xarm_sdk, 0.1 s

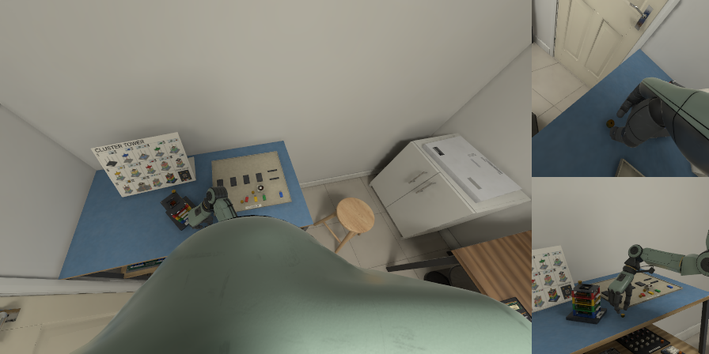R 427 239 41, 0 0 -100, -13 99 0, 13, tips 20 33 149, 21 77 150, 8 53 89, -13 48 80. Base. Camera 98 -14 941, 52 -11 -85, -20 -98 0
arm.set_servo_cartesian([426.9, 238.5, 41.0, -180.0, 0.1, -172.8])
arm.set_gripper_position(93)
arm.move_thumb(19.6, 33.5, 148.6)
arm.move_index(21.0, 77.5, 149.7)
arm.move_middle(8.1, 52.9, 89.4)
arm.move_ring(-13.5, 48.5, 79.9)
base.move(0.0, 0.0, 0.0)

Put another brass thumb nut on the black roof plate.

arm.set_servo_cartesian([420.7, 237.8, 29.9, -179.9, 0.3, -172.8])
arm.set_gripper_position(91)
arm.move_thumb(19.7, 33.5, 148.6)
arm.move_index(20.9, 77.8, 149.7)
arm.move_middle(7.3, 52.7, 89.5)
arm.move_ring(-13.5, 48.5, 80.1)
